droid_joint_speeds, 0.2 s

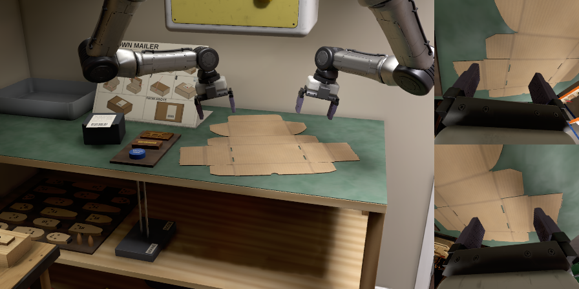R joints 32 29 -58 92 52 -80 32, 454 -122 953, -4 22 -97, 28 -94 -22, 94. L joints 17 39 -50 109 44 -78 66, 375 177 952, 3 -22 -98, 27 -94 22, 94. Torso joints 741. Base. Camera -1067 -268 1468, 88 27 -39, 29 -96 -1

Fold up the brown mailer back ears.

[0.14, -0.50, -0.34, -0.92, -0.48, 0.14, -0.24, 0.00, 0.02, -0.39, -0.24, -0.64, -0.57, -0.11, 0.20, 0.00, 0.000, 0.000, 0.000, 0.00]
